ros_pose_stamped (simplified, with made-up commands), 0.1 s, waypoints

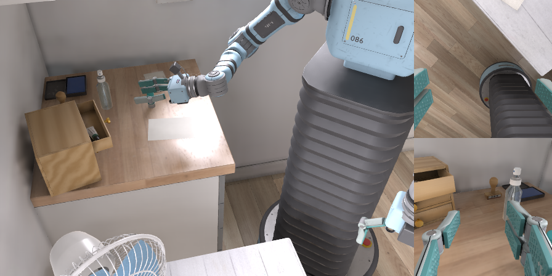R 352 -569 128, 41 -88 -23, -91 -42 -1, 58. L 552 212 172, 0 0 -100, 0 -100 0, 120. Camera 1094 135 862, -62 -40 -68, -53 85 0
right_pose: {position: {x: 0.3517, y: -0.5693, z: 0.1276}, orientation: {x: 0.660, y: -0.423, z: 0.525, w: 0.330}}
right_gripper: {position: 0.0577}
left_pose: {position: {x: 0.5518, y: 0.2118, z: 0.1724}, orientation: {x: -1.000, y: 0.000, z: 0.000, w: 0.000}}
left_gripper: {position: 0.1200}

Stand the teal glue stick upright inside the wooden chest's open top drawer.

right_pose: {position: {x: 0.3038, y: -0.5740, z: 0.1279}, orientation: {x: 0.603, y: -0.507, z: 0.474, w: 0.393}}
left_pose: {position: {x: 0.5518, y: 0.2119, z: 0.1725}, orientation: {x: -1.000, y: 0.000, z: 0.000, w: 0.000}}
